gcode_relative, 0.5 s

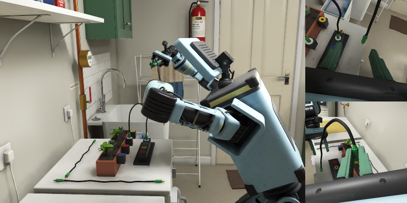R 544 -192 1304, 22 94 -26, 91 -10 40, 11. L 434 30 1085, 30 -72 -62, -92 -39 1, 55. Base. Camera -10 1329 1447, 34 -92 -22, -94 -34 -2

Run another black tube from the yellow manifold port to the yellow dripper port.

T1 G91 G1 X0.0 Y0.0 Z0.0 A0.0 B0.0 C0.0 S0.3
M100 (base) 0.5 0.9 -0.5
